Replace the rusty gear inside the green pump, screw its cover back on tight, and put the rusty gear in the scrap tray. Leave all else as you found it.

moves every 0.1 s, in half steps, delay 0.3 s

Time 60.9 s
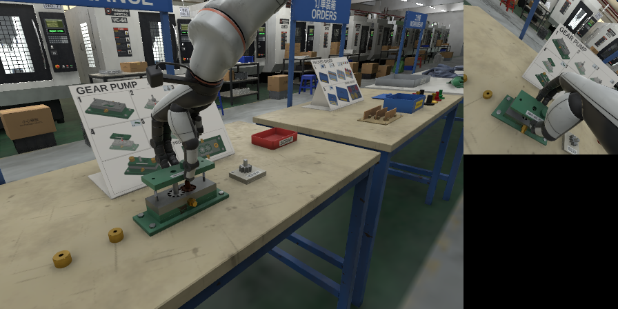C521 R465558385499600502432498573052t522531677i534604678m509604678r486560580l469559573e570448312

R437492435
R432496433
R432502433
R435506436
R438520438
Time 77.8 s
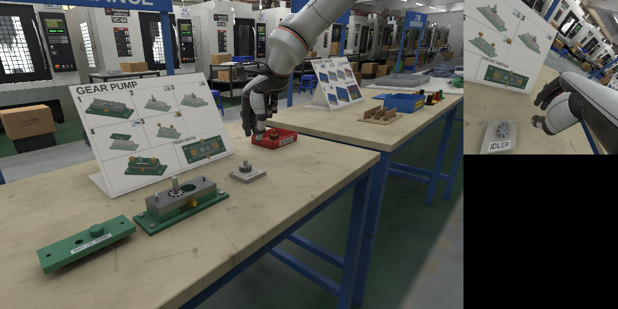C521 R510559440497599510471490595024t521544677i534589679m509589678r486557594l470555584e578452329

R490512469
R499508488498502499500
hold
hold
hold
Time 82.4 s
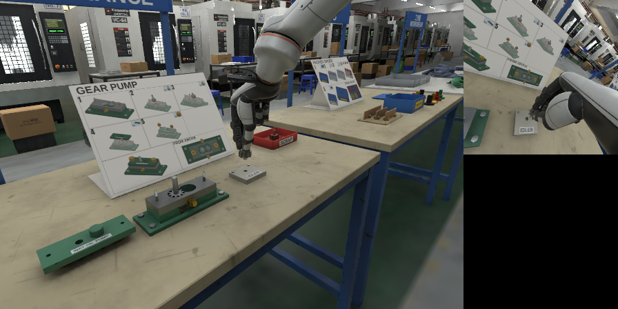C521 R503561426498600508470491595000t522556676i534575678m509578678r485561580l469559572e577449322

R500492496
R493484490
R482472476
R470462464
R458462447
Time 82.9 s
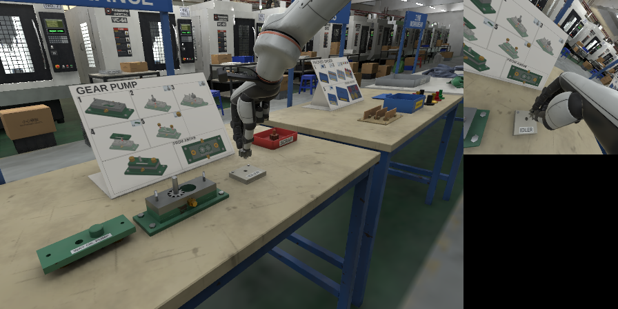C521 R503560426498600508470491595000t522555676i534574678m509577678r485561580l469559572e577449321

R446472435
R439482427500498500500
R434492423
R435500421498498499500
R435504421
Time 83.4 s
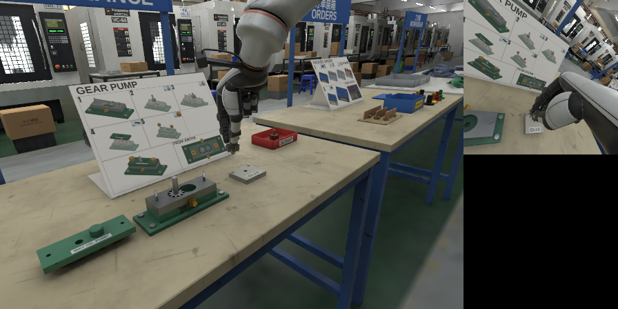C521 R493552414497600509471491595000t522555676i534574678m509577678r485561580l469559572e577447315

R443508429
R449516439
R465524457499498502500
R480528473
R493522486
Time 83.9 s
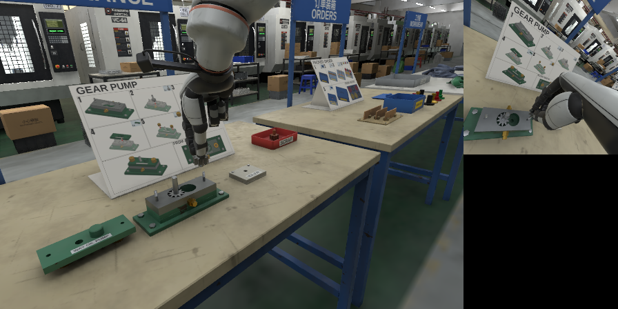C521 R474553394498600509470491595000t522555676i534574678m509577678r485561580l469559572e571447310

R500516496
R503508499
R504502500
Ri499497499
hold
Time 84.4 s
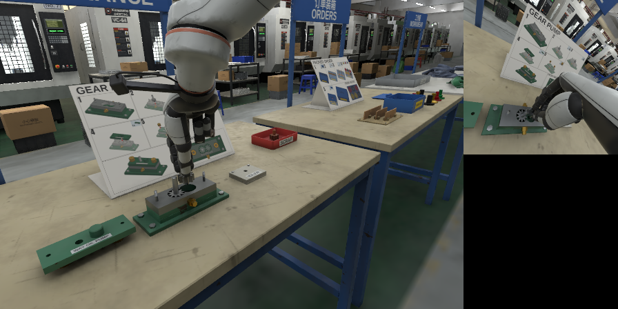C521 R468560387497600509469491595000t522555676i534574678m509577678r485561580l469559572e566449310

hold
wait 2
R502498501
R502500501
R503504499
R503506499
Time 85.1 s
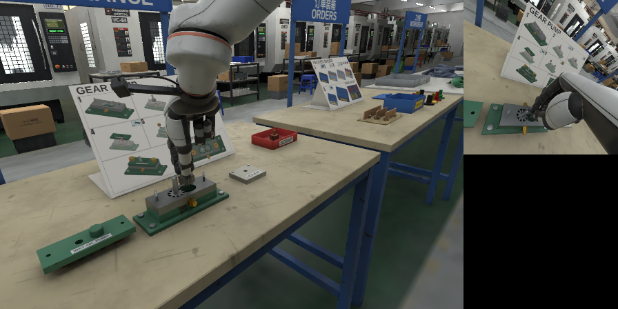C521 R468560387497600508469491595000t522556676i534575678m509578678r485561580l469559572e566449310

R503510499500502500500
R502512501
R502512501
R504510500
R504506500
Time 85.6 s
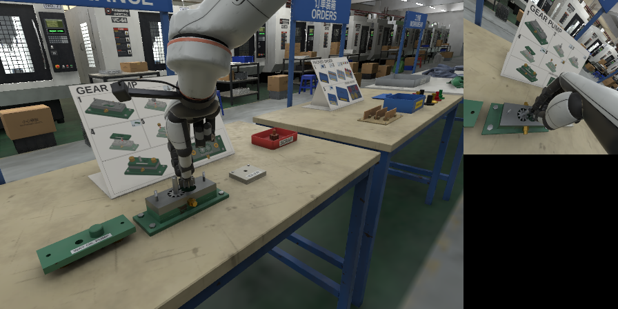C521 R468562387497600508469491595000t522556676i534575678m509578678r485561580l469559572e565450310

R503502499
hold
hold
hold
R503498499
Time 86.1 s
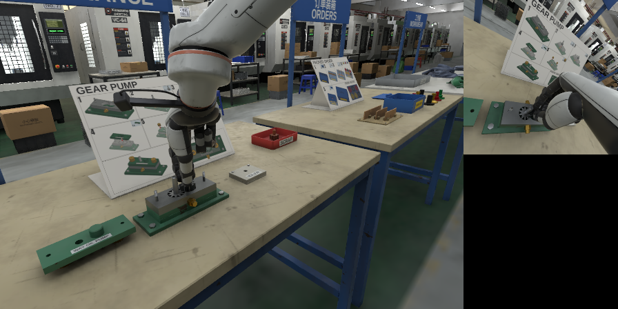C521 R468565387497600508470491595000t522556676i534575678m509578678r485561580l469559572e564451311

R503500499
R503504499
R503506499
R503508499
R502508501
R502504501
R503500499
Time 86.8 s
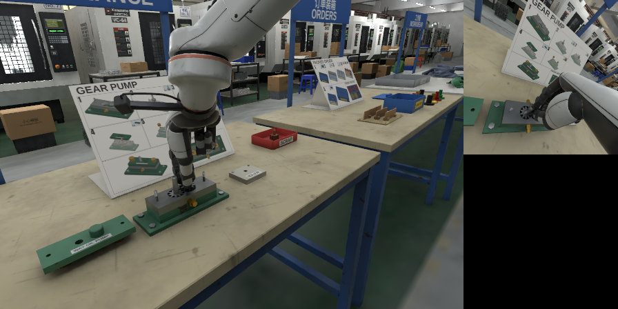C521 R468567387497600508470491595000t522556676i534575678m509578678r485561580l469559572e563451311

hold
R503498499
hold
hold
R503498499t500505498i500498499m499496498
Rt500501500i500499500m500499500
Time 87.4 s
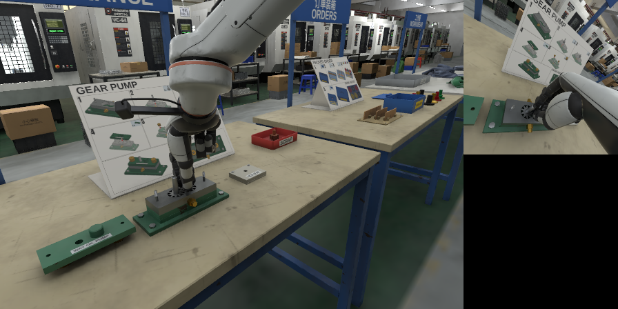C521 R468568387497600508470491595000t522556676i534575678m509578678r485561580l469559572e562452312

Rt500499500i500501500m500501500
Rt500498500i500502500m501502500
Rt500498500i500503500m500503500
Rt500497500i500503500m500503500
Rt500494500i500508500m500505500r500497504l501498503
Rt500493500i499507500m500505500r500498504l501496505
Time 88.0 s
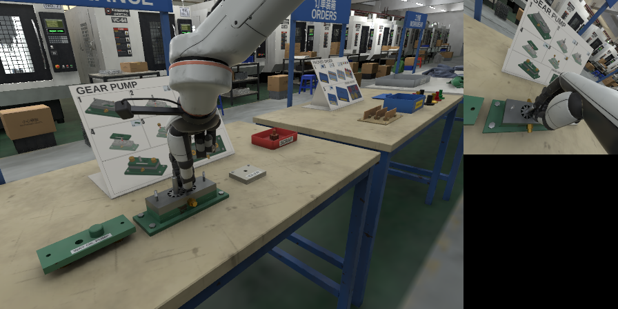C521 R468568387497600508470491595002t522554677i534576678m509579678r485561580l469559572e562452312

Rt500493500i499504500m500503500r500497510l501497508
Rt499494501m499500500l500499504
Rm500499500r500500505l501500503
Rr500500503l501500502
Rr500500503
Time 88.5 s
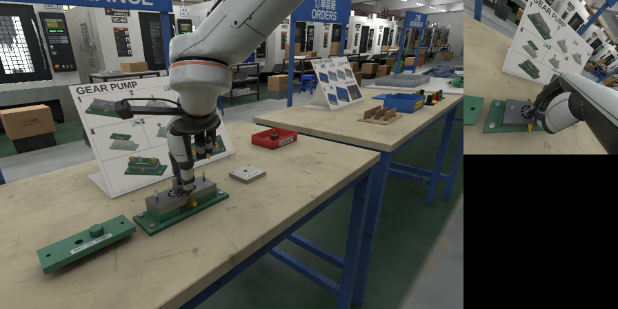C521 R468568387497600508470491595015t522548676i533585678m509585678r486558585l469556577e562452312

Rt500499500l500500503
Rr500499502
R504498500t500492500i500507500m500506500l500500503
R504492500t500485500i500513500m500512500
R499478497500498500500t500477500i500517500m500517500l501500501
R493464492t500481500i500518500m500518500
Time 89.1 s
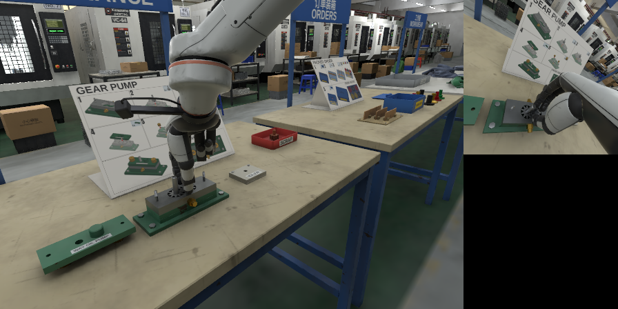C521 R468568387497600508470491595017t521546676i533584678m509585678r486557593l469555583e562452312

R481454480500494500500t500485500i500518500m500518500
R463450465498488499500i500514500m500514500
R447456449496482498500
R433470436496478498500
R424482427496474498500
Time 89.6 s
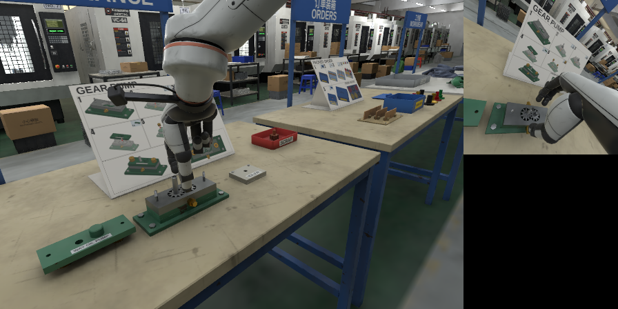C521 R466562385497600508467491594064t521522677i533607678m509607678r486557594l470555585e564450310

R420492425496474498500
R422504426496474500500
R423516429496474500500
R434528438496478500500
R449538449496482500500
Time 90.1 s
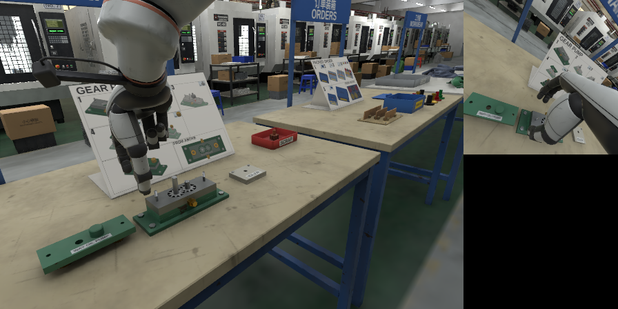C521 R447555367499600505448495585077t521517677i533615678m509615678r486557594l470555585e559452306

R467538467496488503500
R483530481498494504500
R494518493498498504500
R501508498
hold
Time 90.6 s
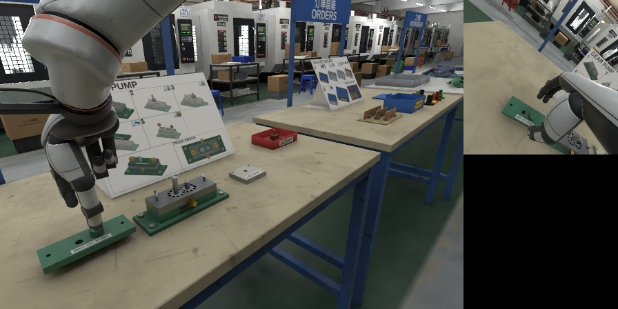C521 R430563352500600502433499574077t521517677i533615678m509615678r486557594l470555585e548459305

R502498501
hold
hold
hold
hold
R503504499t500503500m500499500
